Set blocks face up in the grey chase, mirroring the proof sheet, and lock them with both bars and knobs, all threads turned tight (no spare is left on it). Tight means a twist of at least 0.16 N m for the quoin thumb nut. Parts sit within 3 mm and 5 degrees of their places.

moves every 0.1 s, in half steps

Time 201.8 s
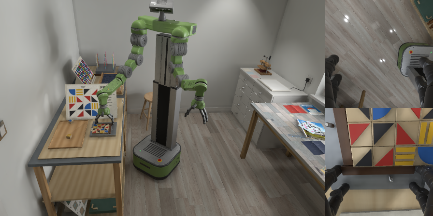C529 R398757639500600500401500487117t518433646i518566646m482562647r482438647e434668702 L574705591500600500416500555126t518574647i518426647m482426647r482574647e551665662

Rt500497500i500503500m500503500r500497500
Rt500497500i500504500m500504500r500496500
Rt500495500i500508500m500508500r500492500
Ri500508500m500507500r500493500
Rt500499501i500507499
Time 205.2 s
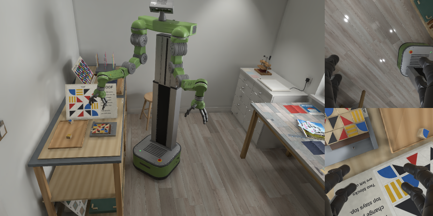C529 R383721652474597502405474519085t518446646i518547647m482545646r482453647e440664717 L574705591500600500416500555126t518574647i518426647m482426647r482574647e551665662

R466420565492528512500t500509500i500488500m500488500r500512500
R465418569489526510500t500509500i500488500m500488500r500512500
R466422573487524508500t500509500i500488500m500488500r500512500
R466428573487524506500t500509500i500488500m500488500r500512500
R466438573486522502500t500511500i500489500m500494500r500511500e498502527
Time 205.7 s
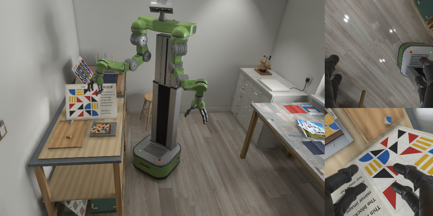C529 R374700670466594497415471544053t518460647i518529647m482528647r482471647e443661729 L574705591500600500416500555126t518574647i518426647m482426647r482574647e551665661

R465448571488522498500t500512500i500495500m500495500r500505500e493506521
R467458566487522494500t500512500i500496500m500496500r500504500e489508516 Le500500498
R470464562487520492500t500505500i500499500m500499500e486502513 Le500496500
R472474562488520490500t500503499i500492498m500493498r500508498
R473480557490518489500t500502500i500499500m500499500r500501500
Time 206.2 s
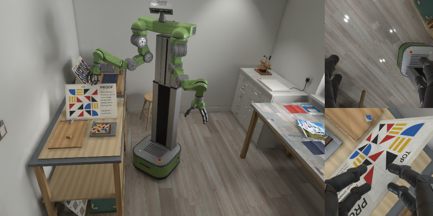C529 R365689687470595491424482563032t518474646i518521646m482522646r482479646e440662734 L574705591500600500416500555126t518574647i518426647m482426647r482574647e551665661

R476488553490518489500t500501500i500499500m500499500r500501500
R478492550490518488500t500505499i500496499m500495499r500504499
R478494548490516488500t500503500i500501500m500501500r500498500
R478498548490516488500i500497499m500497499r500503499 L500498502
R478504548488518488500i500503501m500504501r500496501
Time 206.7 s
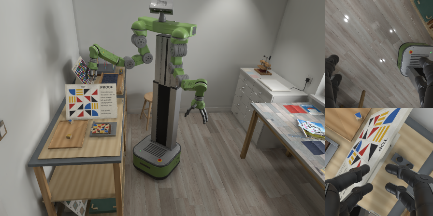C529 R359687700479597485434498575025t518478646i518519646m482519646r482481646e436660738 L574705591500600500416500555126t518574647i518426647m482426647r482574647e551665661

R480508548488520488500i500503501m500503501
R480510548488520488500r500497501
R479510546486518490500
R481512542488516492500
R484514537491514493500
